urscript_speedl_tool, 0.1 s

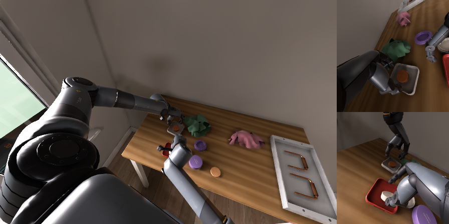R 31 667 358, -21 97 14, 34 -6 94, 60, tips 12 8 123, 25 64 128, 6 105 125, -14 43 56. L 44 656 524, -1 100 0, -95 -1 -30, 60, tips 17 -8 124, 27 -85 125, 6 -85 125, -13 -40 66. Camera 720, 0 73 69, 100 0 0

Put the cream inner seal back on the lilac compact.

speedl(in_tool([-0.098, 0.022, -0.057, 0.02, -0.38, 0.38]), a=5) # right
rq_move(93) # right
set_thumb([0.000, 0.000, 0.000]) # right
set_index([0.000, 0.000, 0.000]) # right
set_middle([0.000, 0.000, 0.000]) # right
set_ring([0.000, 0.000, 0.000]) # right
speedl(in_tool([0.000, 0.000, 0.000, 0.00, 0.00, 0.00]), a=5) # left
rq_move(96) # left
set_thumb([0.000, 0.000, 0.000]) # left
set_index([0.000, 0.000, 0.000]) # left
set_middle([0.000, 0.000, 0.000]) # left
set_ring([0.000, 0.000, 0.000]) # left
